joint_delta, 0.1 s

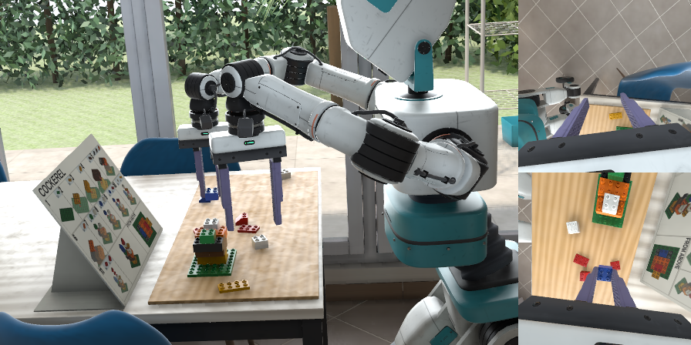R joints 112 32 -106 79 -71 90 -43, 532 -193 118, 0 -1 -100, 100 -4 0, 31. L joints 126 53 -100 99 -66 105 -34, 424 280 220, 0 0 -100, 99 16 0, 76. Torso joints 227. Base. Camera 387 1606 733, 1 -95 -30, -100 1 -7

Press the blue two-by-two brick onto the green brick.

R505411509459527495551490 L500501500500500500500500 B500500500
